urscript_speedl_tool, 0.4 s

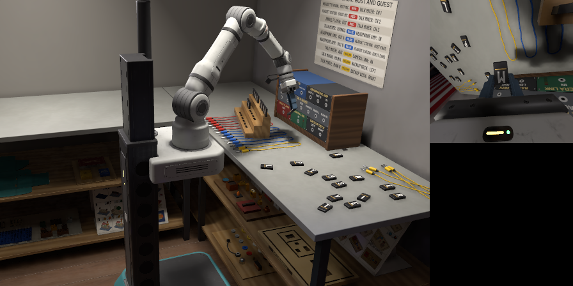R 383 614 1991, 27 91 -33, -8 36 93, 31. Base. Camera 796, 1 38 93, 100 -3 0

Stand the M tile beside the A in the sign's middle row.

speedl(in_tool([0.084, 0.190, -0.163, 0.04, -0.64, 0.18]), a=5)
rq_move(204)
set_base([0.000, 0.000, 0.000])
